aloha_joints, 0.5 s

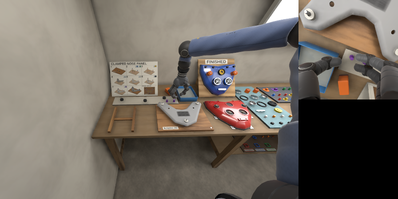R joints 119 45 -127 103 -71 16 44, 767 -359 79, -1 0 -100, -17 99 0, 33, tips 0 -28 159, 15 27 160, -15 27 160. Torso joints 624. Base. Camera 141 -21 600, 76 -13 -64, -17 -99 0
[2.083, 0.792, -2.221, 1.789, -1.241, 0.288, 0.760, 0.22, 0.000, -0.028, 0.159, 0.015, 0.027, 0.160, -0.015, 0.027, 0.160, 0.624, 0.000, 0.000, 0.000]

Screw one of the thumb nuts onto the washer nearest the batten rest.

[2.018, 0.643, -2.180, 1.665, -1.212, 0.320, 0.803, 0.21, 0.000, -0.028, 0.159, 0.015, 0.027, 0.160, -0.015, 0.027, 0.160, 0.624, 0.000, 0.000, 0.001]
